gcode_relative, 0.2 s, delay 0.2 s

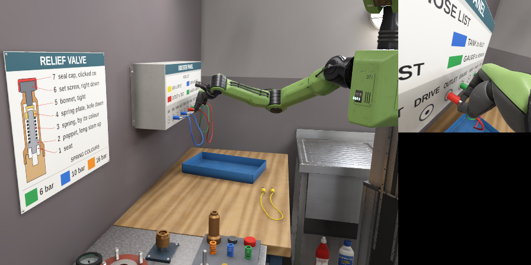R 457 -671 348, 28 -42 -86, -30 -89 33, 0, tips 15 36 124, 16 54 125, 7 44 64, -10 42 57. Base. Camera 1007 880 599, -34 -92 -22, -94 34 1

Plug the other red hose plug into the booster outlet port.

G91 G1 X0.8 Y-0.1 Z1.0 A0.6 B-0.1 C-0.1 S0.0
M100 (base) -0.2 0.0 -0.1
